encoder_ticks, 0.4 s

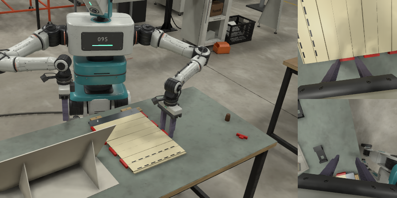R joints 75 51 -75 126 -96 98 -16, 358 -192 99, 0 0 -100, -100 2 0, 64. L joints 74 57 -88 105 79 -82 -20, 440 283 12, 0 0 -100, -93 -36 0, 56. Torso joints 393. Base. Camera 1755 -196 1006, -83 24 -50, 23 97 8
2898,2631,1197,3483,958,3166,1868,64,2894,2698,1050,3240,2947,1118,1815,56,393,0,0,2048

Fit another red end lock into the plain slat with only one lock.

2898,2631,1197,3483,958,3166,1868,64,2894,2698,1049,3240,2946,1119,1816,68,392,0,0,2048
